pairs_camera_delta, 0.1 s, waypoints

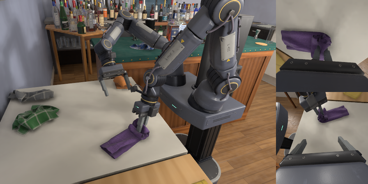R -93 -8 847, 34 93 -11, -83 25 -50, 110. L 13 151 750, -23 92 31, 69 -7 72, 12. Base. Camera 1301, 4 -87 -49

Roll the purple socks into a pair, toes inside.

R: position x=+1 y=+0 z=+0 | L: position x=+1 y=+1 z=+2 rotation rx=+0.5 ry=+0.1 rz=-0.3 grip=-6 | base forward=+0 left=+0 turn_left=+0.0
